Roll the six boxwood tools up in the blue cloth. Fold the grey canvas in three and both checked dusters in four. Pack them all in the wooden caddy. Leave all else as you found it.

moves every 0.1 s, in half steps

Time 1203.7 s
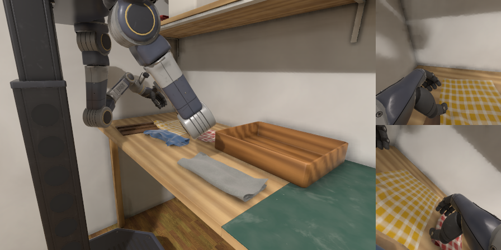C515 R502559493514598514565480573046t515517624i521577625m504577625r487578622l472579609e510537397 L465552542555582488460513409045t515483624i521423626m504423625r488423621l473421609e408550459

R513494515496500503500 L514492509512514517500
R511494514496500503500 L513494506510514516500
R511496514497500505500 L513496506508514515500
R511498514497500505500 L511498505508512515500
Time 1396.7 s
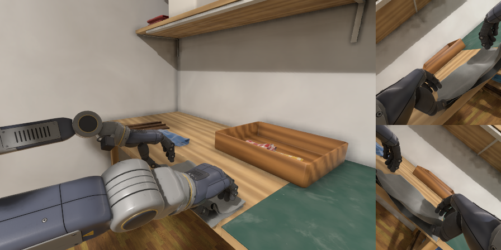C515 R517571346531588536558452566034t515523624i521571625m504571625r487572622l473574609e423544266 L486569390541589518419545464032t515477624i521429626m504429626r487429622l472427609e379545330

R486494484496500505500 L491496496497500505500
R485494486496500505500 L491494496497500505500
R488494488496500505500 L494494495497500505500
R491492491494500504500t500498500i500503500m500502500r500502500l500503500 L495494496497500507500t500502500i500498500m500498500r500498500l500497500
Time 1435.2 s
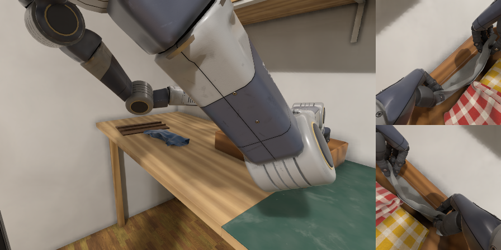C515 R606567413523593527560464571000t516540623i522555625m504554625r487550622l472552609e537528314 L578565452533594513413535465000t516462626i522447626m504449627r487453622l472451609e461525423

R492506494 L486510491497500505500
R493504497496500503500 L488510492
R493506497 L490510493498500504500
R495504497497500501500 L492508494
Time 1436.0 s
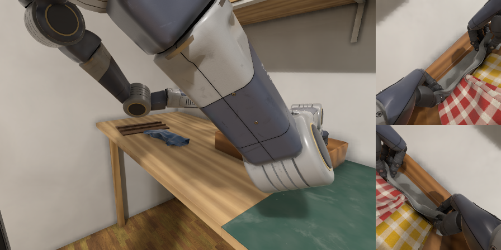C515 R604570412520595524561469573000t516540623i522555625m504554625r487550622l472552609e537528314 L575569450529595511412531464000t516462626i522447626m504449627r487453622l472451609e459527422

hold
Rt500508498i499494498m501498499l500501500 Lt501483494i499508497m500505497r500499500l500499500
R498496499t500502500i499499499m500502500r500505500l500505500 Lt500492497i499501498m500499498r500493500l500494500
R500496500t499495501i500505500m500506500r500507500l500508500 L500496500t500503498i500492500m499491499r500488500l500489500
R499494502t499492501i500507500m500507500r500512500l500510500 L500494500t499507499i500491499m500490499l500487500
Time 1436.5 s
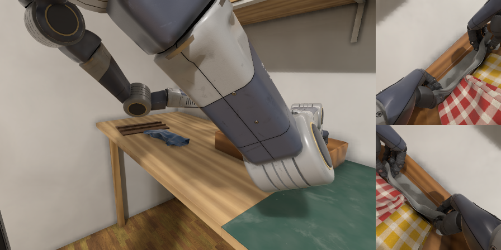C515 R605569412520595524561469573005t515538624i521557625m504558625r487556622l472558609e537528314 L575569450529595511412531464003t516461624i521443626m504443626r487445622l472443609e460526422

Rt499491501r500508500 L500494500t499509499i500492499m500492499r501492499l500492500
R498494499t500495500i500504500r500505500l500506500 L500494500t500504500i500498499m500498499r500496500
Rt500492500i500508500m500508500r500508500l500509500 L499494497t500509500i500492500m500492500r500491500l500491500
R498494499m500507500l500508500 Lr500491500
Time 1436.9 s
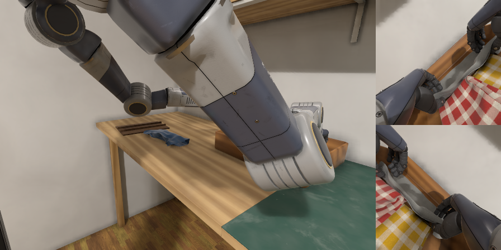C515 R605569412520595524561469573022t515528624i521565625m504565625r487565622l472568609e537528314 L576568450529595511412531464021t515471624i521435625m504435625r487436622l472433609e460526422

R495494497 L495496497
R494494495 L493494497m500498500
R495496493 L493494497
R494492495t500496500i500503500m500503500r500504500l500504500 L495492496t500504500i500497500m500497500r500496500l501496500
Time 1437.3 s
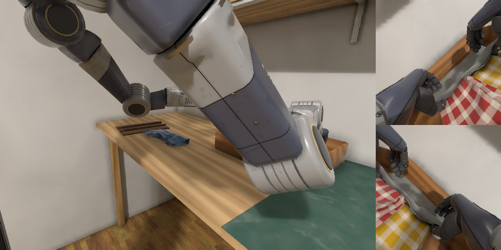C515 R604568412520595524561469573029t515525624i521569625m504569625r487569622l472571609e537529313 L575567449529595511412531464029t515475624i521431625m504431625r488431621l472429609e459527422

R492492494t500495500i500505500m500505500r500505500l500505500 L494492495t500505500i500495500m500495500r500495500l501495500
R492492494 L493492497
R492490494 L493490497l500498500
R490488493t501497500i500503500m500503500r500503500l500503500 L492488494t500503500i500498500m500497500r500497500l500497500
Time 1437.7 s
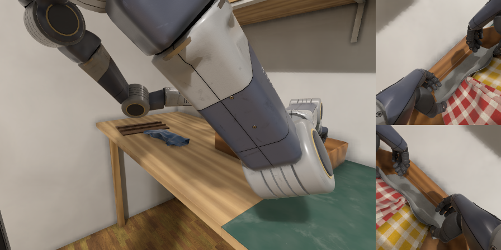C515 R602566411521595524561468573038t514520624i521574625m504574625r487574622l472576609e536530312 L574565449529595511412531464039t515480624i521426625m504426625r488426621l473424609e458527422

R491486491 L492486494
R492482494 L494484495
R493476497t500499500 L495478496501500498500
R493472497 L495472496
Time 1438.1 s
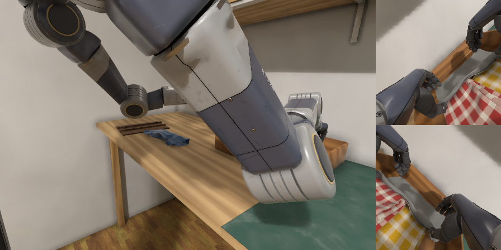C515 R601562410521595524561469573043t515518624i521576625m504576625r487576622l472578609e536531311 L573562448529595512412531464043t515482624i522425625m504424625r488424621l473422609e457528422

R493466497503500499500 L495468496502500496500
R493462497504500497500 L497464496503500495500
R493462497504500497500 L495464496
R495462496504500497500 L495462496502500496500e499492511
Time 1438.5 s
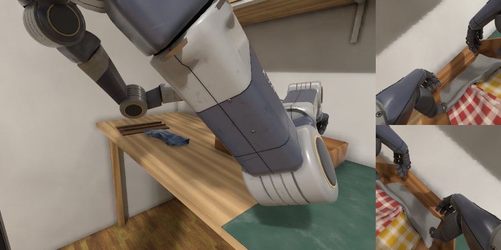C515 R600554409522594526561466572043t515518624i521576625m504576625r487576622l472578609e536531309 L572554447532594513413534464043t515482624i522425625m504424625r488424621l473422609e456528423

R495462496504498497500 L495462496502500496500
R494462495504498497500 L495462497502500496500
R495466496504500497500 L493468497502500496500
R495474496 L495474496
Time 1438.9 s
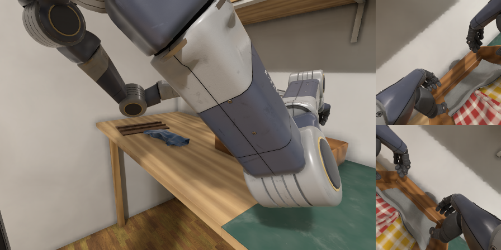C515 R599547408524593529560463571043t515518624i521576625m504576625r487576622l472578609e536531308 L571547447534593514414537465043t515482624i522425625m504424625r488424621l473422609e455527425

R496486498501500498500 L497486496
hold
L498498499
R498498499
R498498499t500504500i500495500m500496500r500495500l500495500 L498500499t500495500i499504500m500504500r500504500l500503500
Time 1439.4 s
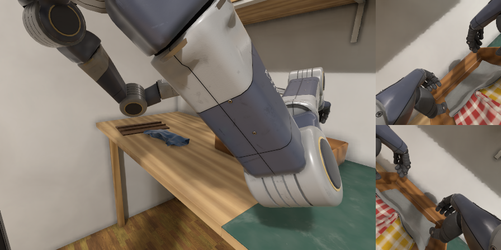C515 R599546408524593529559462571043t515518624i521576625m504576625r487576622l472578609e536531308 L571545446534593514414537465043t515482624i522425625m504424625r488424621l473422609e455527425

R505502504t500512500i500488500m500488500r500487500l500488500 L503504504t500488500i499512500m500512500r500512500l500511500
R512510508499500502500t500512500i500488500r500487500l500488500 L510510507t500488500i500512500m500512500l500511500
R517514511496500503500t500508500i500495500r500494499l500495500 L516514512499500502500t500493500i500505500m500508500
R519516511t500504499i500497499m500499499r500496499l500496500 L518516513498500504500t501496499i500502499m500501499r500505500l500505500
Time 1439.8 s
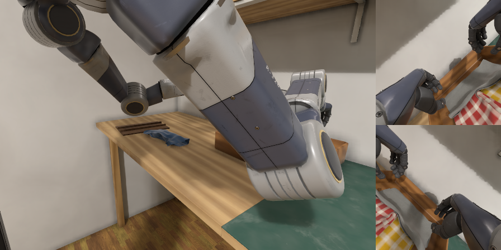C515 R602548410523593528560464572020t515529624i521565626m504565625r487564622l472567609e538529310 L574548448534593514414536465020t515471624i521436626m504436625r488435621l473433609e457526425

R518518513497500501500t500501500i500497500m500497500 L519518516498500504500t500499500i500503500m500503500
R518520513497500501500i500497500m500499500r500498500l500497500 L517518515t500501500i500501500m500501500
R516520512499500502500t500505499i500496499m500498500 L516518512499500502500t500497500i500503500m500502500l500501500
R515520510498500504500t500504500i500495500m500495500r500496500l500495500 L514520511498500504500t500499500i500503500m500503500r500503500l500504500
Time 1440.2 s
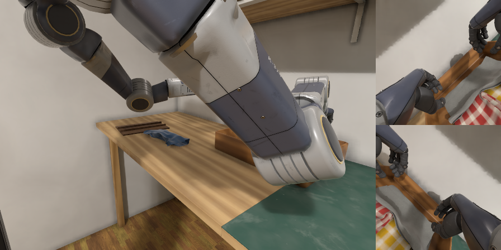C515 R606552413522594526560466572017t515530624i521562625m504563625r487562621l472564609e540526314 L577552451532594513413534464018t515470624i521437625m504437625r488438622l473436609e461522425

R512520508m500496500l500495500 L512522508t500496500i500505500m500505500r500505500l500505500
R508522506497500501500t500502501i500497501m500496501r500495500l500495500 L508522506499500502500t500497500i500505500r500505500l500505500
R506526505496500503500t500503500i500495500m500495500r500495500l500495500 L507524503500500504500t500497500i500505500m500505500r500505500l500506500
R507526503t500504500i500494500m500495500r500495500l500495500 L506526505500500504500t500497500i500505500m500505500r500505500l500506500
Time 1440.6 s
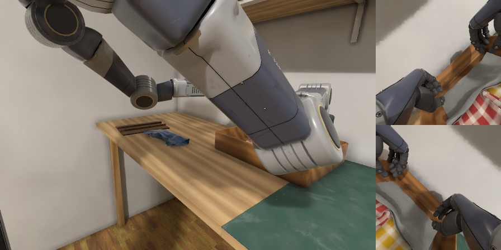C515 R609558415519595524561469573007t515535624i521557626m504558626r487557621l472558609e541523317 L580558454528595512412531464008t515466624i521443625m504442625r488443622l472442609e465520424

R506526505497500501500t500505500i500494500m500494500r500495500l500495500 L507528503498500504500t500497500i500505500m500505500r500505500l500505500
R505528504496502503500i500496500m500495500r500496500 L505526504t500497501i500505500m500505500r500504500
R504524502t499504500 L504524502499500502500t500496501m500504500
R500522500t500502499i500497499m500499499 L500524500t500496500l500501500
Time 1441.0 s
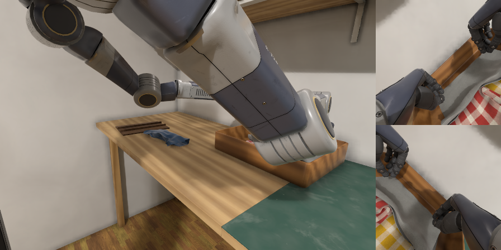C515 R610564416518596522562472573000t515539625i521552626m504552626r487552622l472553609e541521321 L582564454527596511411529464000t515463625i521448626m504448625r488448622l472446609e468518423

R500520500500500500500t500507498i499495498m500498499 L498520499t500494500
R498520499t501511496i499493497m500497498 L498520499t500494498i500503499m500501499
R496516498t501510497i499494498m500497499 L498518499t501490497i500506498m500502499
R495516497t501503499i500497499m500499500 L496514498t501493497i500505498
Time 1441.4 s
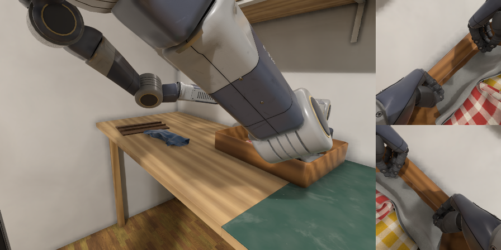C515 R610569416518596521562472573000t515542624i521551626m504550624r487551621l472553609e540521322 L582569455526596511411528464000t515459624i521449626m504450625r488449622l472447609e470519422

R496514498 L495514496499500502500t500497499i499503499m500501500
R496512498 L497512496i499503499
R497508496 L499508497t500496499
R497506496 L496506498t501496499
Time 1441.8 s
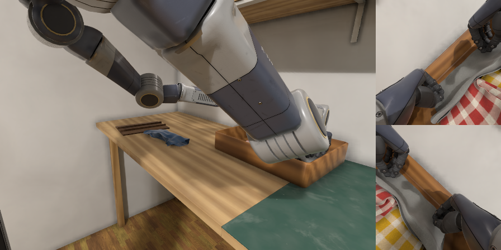C515 R610572416518596522562472573000t515541624i521551626m504550625r487551621l472553609e539522322 L582572455525596510411527464000t515459624i521449626m504450625r488449622l472447609e471518421

Lt501496499
L496500498t501497499i500503499
R498498499t501508497i499493497m500499499r500496500l500496500 Lt501494498i500506498m500502499r500504500l500504500
Rt502513496i499490497m500497499 Lt501489496i499509497m500503499
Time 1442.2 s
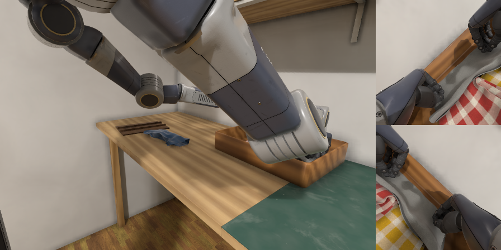C515 R610573416518596522562472573000t515541624i521551626m504549625r487550622l472552609e539522323 L582573455525596510411527464000t515459624i521449626m504451625r488450622l472448610e471519420

Lt502487495i499510496m500504498
hold
Rt502511496 Lm501503499
Lt502488496
hold
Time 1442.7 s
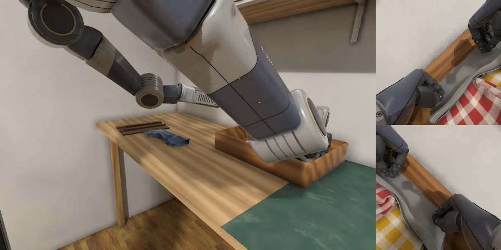C515 R610573416518596522562472573000t515543624i522550626m504549625r487547621l472549609e539521323 L582573455525596510411527464000t515458624i522450625m504452625r488453622l472451609e471519420

R496498498 Lt501495499i498503499m500500499r500496500l500496500
Lt500499500i499500500m500499500
Lt500499499r500497500
Lt501497499i500505499m500501500r500503500l500501500
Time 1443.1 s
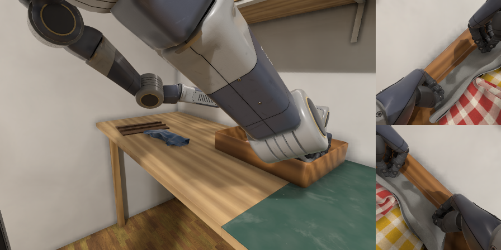C515 R610573416518596522562472573000t515543624i522550626m504549625r487547621l472549609e539521323 L582573455525596510411527464000t514459624i521449626m504450625r488449622l472447609e471519420

Lt501491497i499508497m500503499l500504500
Lt502487495i499510496m500504498
hold
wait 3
Lt501497499i499502499m500499500r500496500l500496500
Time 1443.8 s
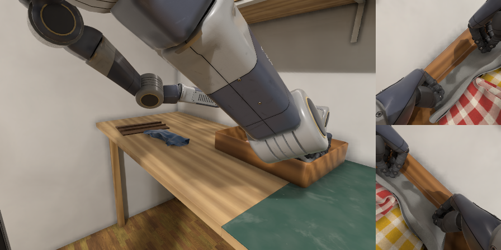C515 R610573416518596522562472573000t515543624i522550626m504549625r487547621l472549609e539521323 L582573455525596510411527464000t514457624i522450625m504452625r488453622l472452609e471519420

Lt501498499i499501499
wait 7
Lt500498499
hold
hold
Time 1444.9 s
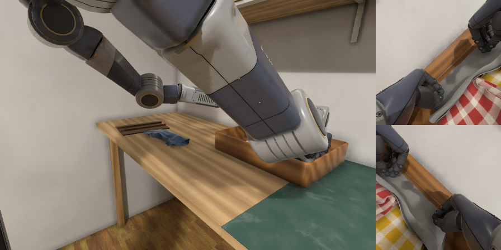C515 R610573416518596522562472573000t515543624i522550626m504549625r487547621l472549609e539521323 L582573455525596510411527464000t514458623i522449625m504450625r488449622l472448609e471519420

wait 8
R496498498 L496498498
R496500498 L496500498
hold
R498500499 L499500497t501497500
R502498501 L502500501501500498500t501492498i499507498m500503499r500504500l501504500
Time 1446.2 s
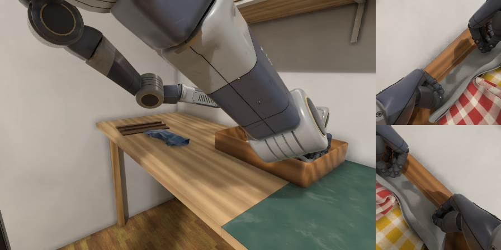C515 R610573416518596522562472573000t515543624i522550626m504549625r487547621l472549609e539521323 L582573455526596510411527464000t514458624i522449625m504450625r488449622l472448609e471518420

R503498504 L504498502t502487496i499510497m500504499
R505500504501500498500 L505498504501500498500
R506498505 L506498505
R509498504501500498500 L506498505501500498500
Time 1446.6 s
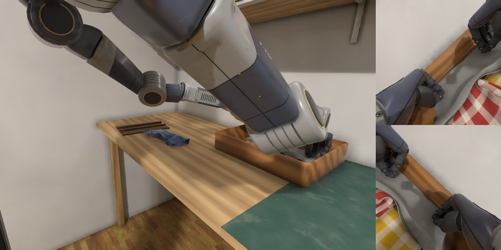C515 R612573418519596522562471573000t515543624i522550626m504549625r487547621l472549609e540519325 L584573456527596511411529464000t514457624i522451625m504452625r488453622l473452609e473517420

R507498503503500499500 L507498503502500496500
R505498504504500497500 L505498503502500496500
R506498505 L505498504
R505498504501500498500 L505498504501500498500i498509497m501503499
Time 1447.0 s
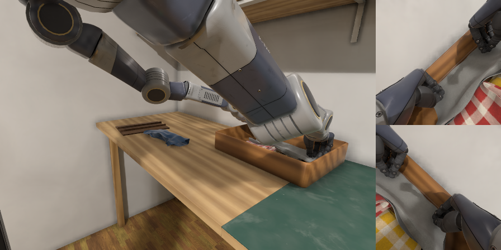C515 R615573419520595524561469573000t515543624i522550626m504549625r487547621l472549609e540516328 L586573458528595511412531464000t514457624i522451625m504452625r488453622l473452609e476514418

R502498501501500498500 L502498501502500496500
R498498499 L498496499
hold
hold
Lm500503498
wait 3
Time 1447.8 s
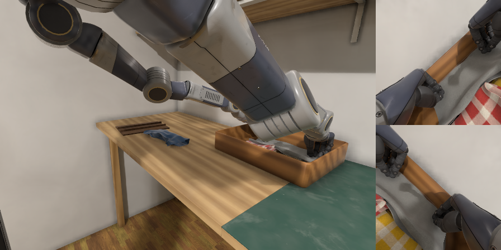C515 R615573420520595524561469573000t514543624i522550626m504549625r487547621l472549609e540515330 L587573458530595512412532464000t514457624i522450626m504453625r488453622l473452609e478513417

L494496495
hold
hold
hold
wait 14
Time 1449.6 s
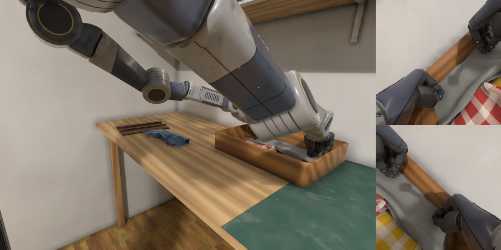C515 R615573420520595524561469573000t514543624i522550626m504549625r487547621l472549609e540515330 L587573458530595512412532464000t514457624i522450626m504452625r488453622l473452609e477514418

R495492496 L495490496
R494484495 L494484495499500502500
R494478495 L492478494
R491472496 L490474493l500499500e486500515
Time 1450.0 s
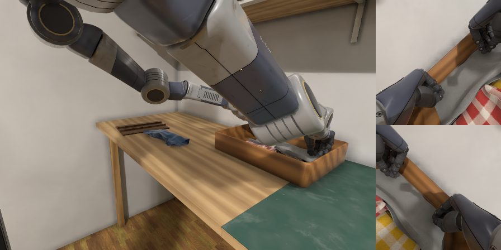C515 R615571419520595524561469573000t514543624i522550626m504549625r487547621l472549609e540517328 L586571458529595512412531464000t514457624i522450626m504453625r488453622l473452609e475515419

R488466492t501504498i498496499m500502500r500505501l499504501 L487468494t502495498i499503499m500497500r499495501l499495500
R486462491499500502500t501492500i500507500m500510500r499514501l499512501 L486462491t501507500i500492501m500488500r500490500l498489501
R483456489t501485500i500510499m500515500r500517501l500518500 L485454486t501516501i500484501m500484501r499479502l499482501
R479450488t501485501i500514501m501512500r501511500l500515500e509508473 L481450484t501516501i500486500m500488500r500485500l500484500
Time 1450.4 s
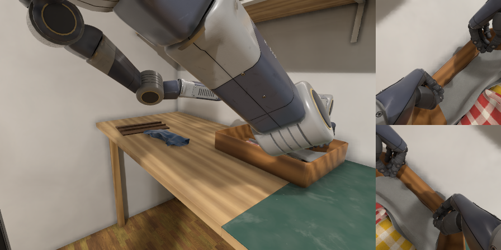C515 R612563418520595523561469573004t515537624i522555625m504557625r487559622l471560610e541519323 L584563456529595512412531464004t515462624i521444627m504443625r487443622l471441610e470517423

R479452483i499512500m500509501r501508499l501507499 L478452485i500488499m500491500r500490499
R477454482t500498500i499505500m500503500r500503499 L477454484t499500500i500499499m500499500r501502499l501500499
R474458481t500492500i500509499m500509500r500509500l501508499 L474456481t500505500i500494499m500493500r501495499l501495499
R470458479t500486500i500514500m500514500r500514500l500514500 L471460477t500513500i500487499m500486500r500486500l501487500
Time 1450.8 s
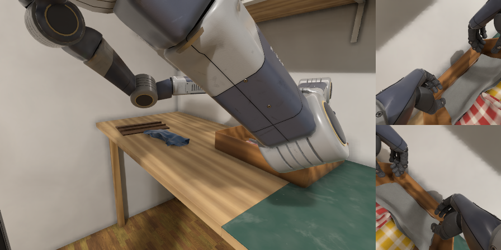C515 R608554415520595524561469573022t515528624i521565625m504565625r487566621l472567609e542523316 L580554453529595512412531464021t515471624i521435626m504436625r487435622l472433610e464520426

R467460477r500511500l500514500 L467460473499500502500t500514500m500486500l500486500e477508511
R464462474t500492500r500508500 L462462468t500510500e475508510
R459464471 L460464467r500497500
R456466467497500501500r500502500 L456468467499500502500m500499500
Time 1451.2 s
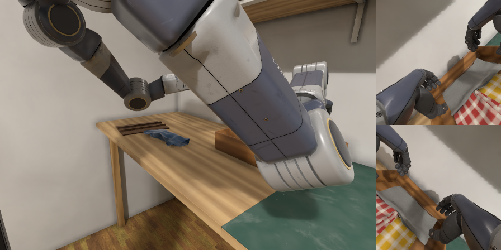C515 R600545409520595524561469573050t515514624i521579626m504579625r487579622l472582609e540527310 L571545446529595512412531464049t515485624i521421625m504421625r487420622l472419609e457523428

R454474467 L453474468
R454482467t500497500i500503500m500503500r500503500l500503500 L452482470498500504500t500503500i500497500m500497500r500497500l500497500
R449488462498500504500t500490500i500510500m500510500r500510500l501507500 L450488471t500510500i500490500m500490500r500490500l501493500
R448492457 L445490471
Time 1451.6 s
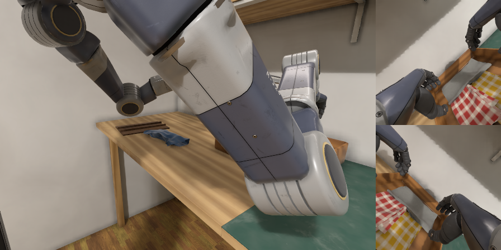C515 R591541402520595523562470573053t515513624i521581626m504581625r487581622l472584609e535532305 L562540441527596511412529464052t515487624i521420625m504419625r487419622l472417609e450528426

R442494450 L439494470499498502500
R438494445497500501500l499503499 L434494470500498504500l500496499e462522491
R435494442496500503500l499502499 L433494469498498504500e461520488
R435496442496502503500 L431496469498496504500e463524480
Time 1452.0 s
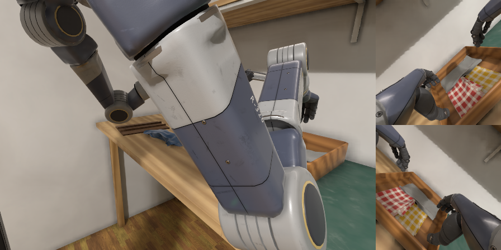C515 R576539389518596522562472573070t515504624i521589626m504589625r487590622l473590609e526540298 L547539433526596511412528462069t515496624i521411625m504411625r487411622l473409609e441534423

R435496442496502503500 L433498469498496504500
R437496443496502503500e455524474 L436498471498496504500
R444498446496502503500 L442498474498496504500
R450500451 L447498476500496504500
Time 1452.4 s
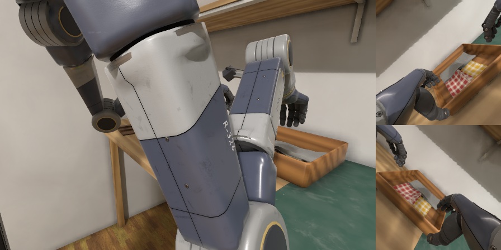C515 R563538377517596520564474572070t515504624i521589626m504589625r487590622l473588610e514546292 L533538427524596511413526459069t515496624i521411625m504411625r487410622l473408608e433540417

R458500462496500503500 L458498482
R469498472 L469498485499498502500
R483498485 L482500491
L493500497499500502500
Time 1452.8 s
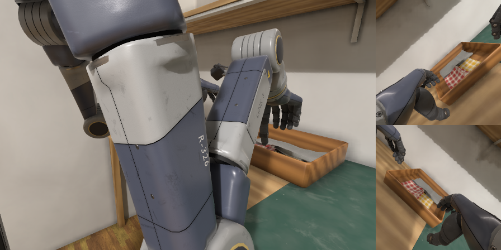C515 R556538370516597519565475572070t515504624i521589626m504589625r487590622l473588610e507548291 L526538424523597511413525457069t515496624i521411625m504411625r487410622l473408608e430543412

hold
R500500500
hold
hold
L500500500
